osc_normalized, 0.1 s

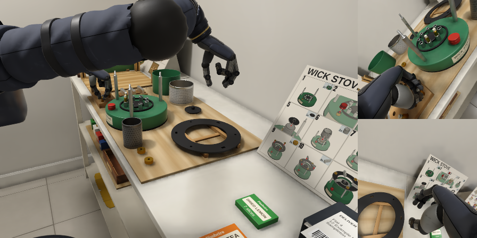R 610 -240 226, -1 0 -100, 86 -51 -1, 29, tips 15 24 125, 24 69 125, 6 69 126, -10 40 66, -21 39 60. L 418 250 54, 0 0 -100, -90 44 0, 1, tips 15 -39 124, 24 -57 126, 6 -53 125, -10 -40 63, -21 -39 57. Base. Camera 103 -832 479, 49 76 -43, 85 -53 2

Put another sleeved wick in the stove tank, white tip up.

[0.000, 0.000, 0.000, 0.000, 0.000, 0.000, 0.39, 0.000, 0.000, 0.000, 0.000, 0.000, 0.000, 0.000, 0.000, 0.000, 0.000, 0.000, 0.000, 0.000, 0.000, 0.000, 0.000, 0.000, 0.000, 0.000, 0.000, 0.000, 1.00, -0.006, 0.015, 0.003, 0.000, 0.000, 0.000, 0.000, 0.000, 0.000, 0.000, 0.000, 0.000, 0.000, 0.000, 0.000, 0.000, 0.000, 0.000]
